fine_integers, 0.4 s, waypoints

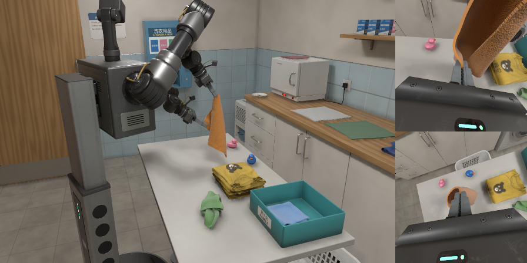R 536 -58 1186, 52 -19 -83, -39 -92 -3, 3. L 526 13 1009, 68 -45 -57, -55 -83 0, 3. Base. Camera -432 -1229 1533, 56 76 -34, 80 -60 -2
53551,-5787,118631,28634,-5953,8805,253,52610,1342,100868,24618,-7424,12816,295,0,0,0

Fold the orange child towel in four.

53161,-5984,118106,29773,-2310,9191,0,52543,3302,102296,24749,-9207,10920,0,1,3,5
